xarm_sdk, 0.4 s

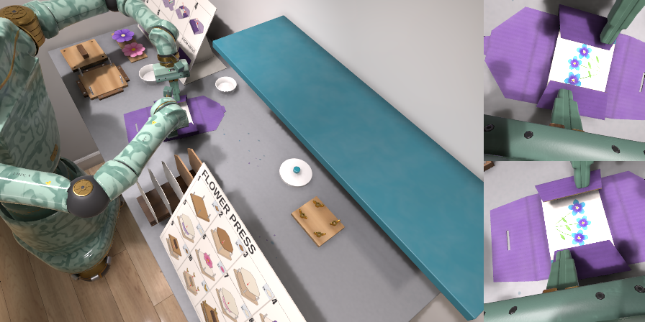R 536 68 35, -16 49 -86, 95 32 1, 0. L 548 192 47, 11 -34 -94, -95 -31 1, 0. Base. Camera 729 -615 870, 4 55 -83, 100 -1 5
right.set_servo_cartesian([536.5, 67.5, 34.6, 179.4, -31.1, 108.7])
right.set_gripper_position(0)
left.set_servo_cartesian([548.4, 192.5, 47.1, 179.6, -20.7, -71.7])
left.set_gripper_position(0)
base.move(0.0, 0.0, 0.0)

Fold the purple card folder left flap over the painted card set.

right.set_servo_cartesian([536.2, 68.1, 29.1, 179.7, -30.8, 108.6])
left.set_servo_cartesian([549.0, 191.0, 41.5, 179.7, -18.9, -71.7])
